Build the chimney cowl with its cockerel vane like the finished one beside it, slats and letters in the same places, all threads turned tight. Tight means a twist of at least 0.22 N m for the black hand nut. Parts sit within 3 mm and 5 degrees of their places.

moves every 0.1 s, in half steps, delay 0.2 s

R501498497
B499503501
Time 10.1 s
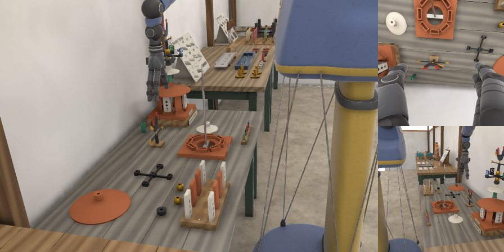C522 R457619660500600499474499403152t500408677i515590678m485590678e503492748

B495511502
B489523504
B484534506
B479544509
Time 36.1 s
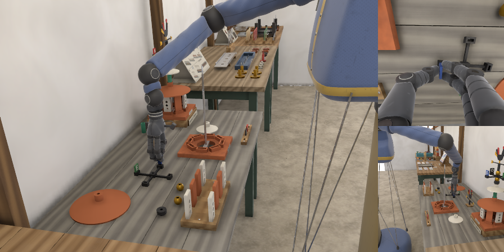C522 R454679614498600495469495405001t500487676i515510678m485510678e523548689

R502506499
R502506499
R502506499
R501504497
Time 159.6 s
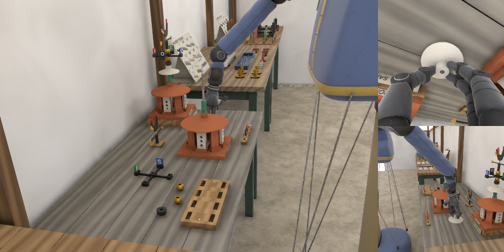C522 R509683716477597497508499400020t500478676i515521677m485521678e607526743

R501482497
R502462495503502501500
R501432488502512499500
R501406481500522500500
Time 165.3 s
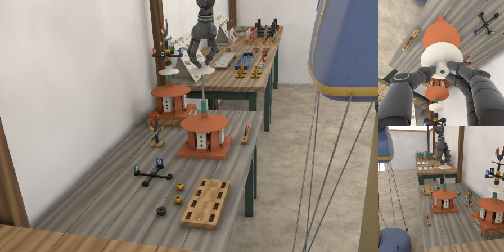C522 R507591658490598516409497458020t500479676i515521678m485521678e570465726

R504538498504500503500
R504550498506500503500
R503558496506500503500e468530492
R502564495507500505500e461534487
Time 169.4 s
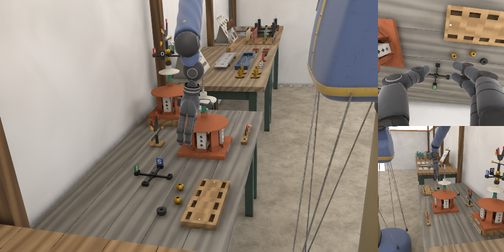C522 R486645579486599502481499402050t500463676i515535678m485536678e503500667

R455546406500462496500e466530410
R456548404500462496500
R458548407500462496500
R459550409502462495500e477538397
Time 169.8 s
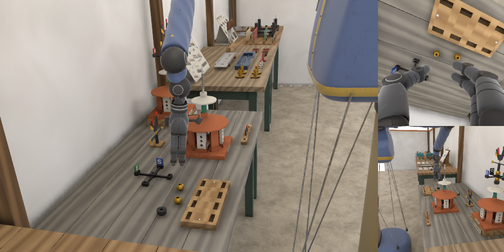C522 R475656557491600498511499401050t500463676i515535678m485536678e494510644

R460548415502462495500e481532395
R461550419502462495500e487538403
R469550433503464496500e496562423
R476546447503468496500e501564443
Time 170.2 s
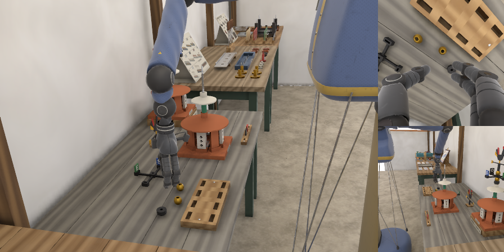C522 R468666541496600498535499406050t500463676i515535678m485536678e490515627

R486540469502476499500
R494532485501486502500
R499516494
R502504499500500500500
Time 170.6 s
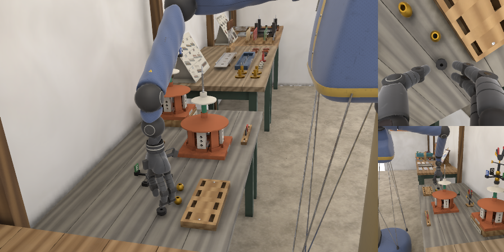C522 R462677530500600499556499417050t500463676i515535678m485536678e490526613

hold
hold
hold
hold
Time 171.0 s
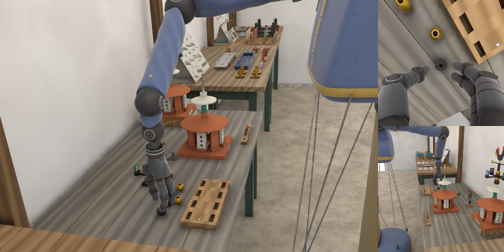C522 R462679529500600499557499418050t500463676i515535678m485536678e490527612

hold
R502498499
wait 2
R502506499
R502516499e505532502
R504528498e510554511
R504536500501500502500e510556502
R502534499e507536496
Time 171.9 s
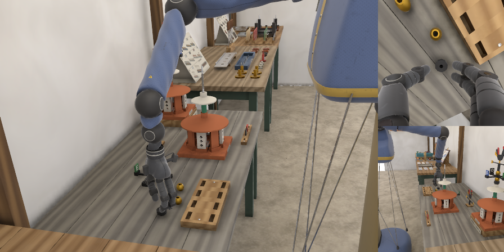C522 R462681529500600499557499418050t500463676i515535678m485536678e490530612

R503520496
R501508497
hold
R502498499
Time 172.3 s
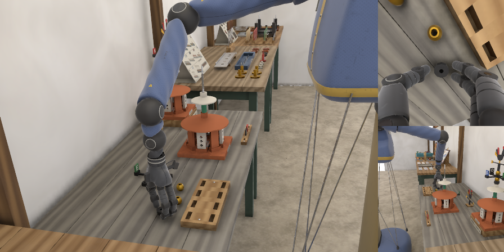C522 R462688529499600500557500418050t500463676i515535678m485536678e492538612

hold
Rt500504500i500496500m500495500
Ri500495500
Rt500505500i500495500m500494500
Rt500505500i500495500m500494500
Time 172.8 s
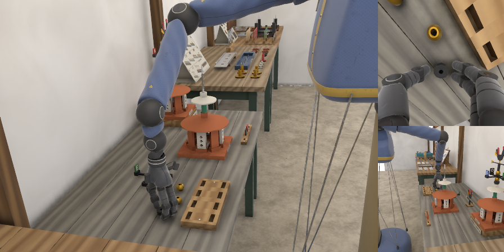C522 R462688529499600500557500418048t500464676i515534678m485535678e492538612

Rt500504500i500495500m500494500
Rt500504500i500495500m500494500
Rt500504500i500495500m500494500
Rt500504500i500495500m500494500
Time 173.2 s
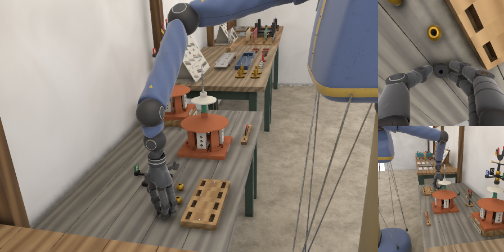C522 R462688529499600500557500418035t500470676i515528678m485527678e492538612

Rt500501500i500495500m500498500
Rt500499500i500495500m500500499
Rt500505498i500497499m500495498
Rt500512496i500495497m500491497
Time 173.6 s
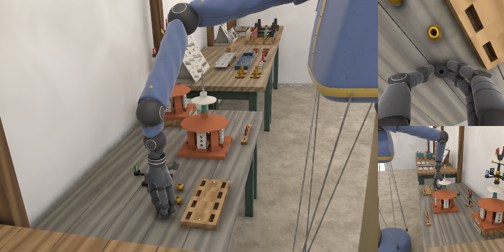C522 R462688529499600499557500418028t500473677i515523678m485523679e492538612

Ri500495498
Ri500494498
hold
Rm500491498
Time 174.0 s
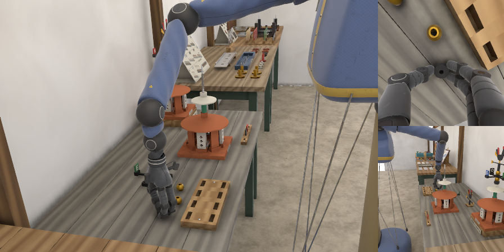C522 R462688529499600500557500418025t500474676i515522678m485522678e492538612

hold
R502496499
R502484499
R501466502500496500500t500510497i500493498m500490497
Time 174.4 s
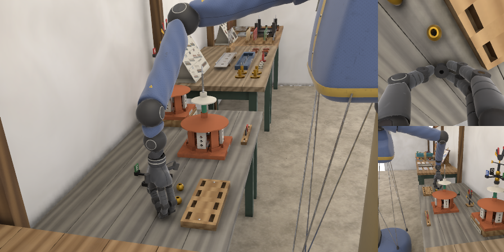C522 R462688529499600500557500418025t500474676i515522678m485522678e492538612

R506444515500484500500t500511497
R512430532500472500500
R520424551500466500500t500512496i500492497m500489496e494424553
R523422565502462499500t500513496i500491497m500488496e498416560
